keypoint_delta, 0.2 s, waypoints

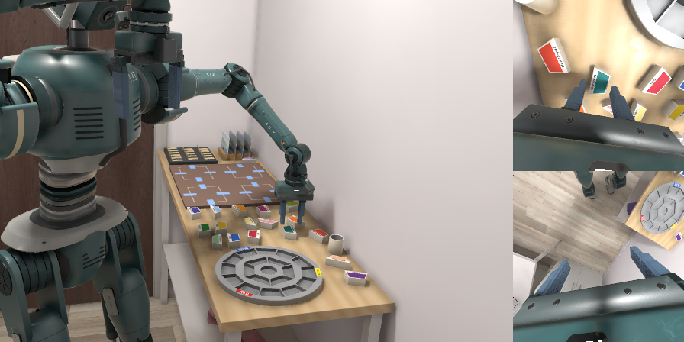R -167 180 847, 0 100 0, 55 0 84, 110. L 149 628 1433, -1 100 0, -98 -1 -17, 43. Base. Camera 683, 2 32 95, 100 -7 0

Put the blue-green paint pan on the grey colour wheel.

R500500500 L498506501
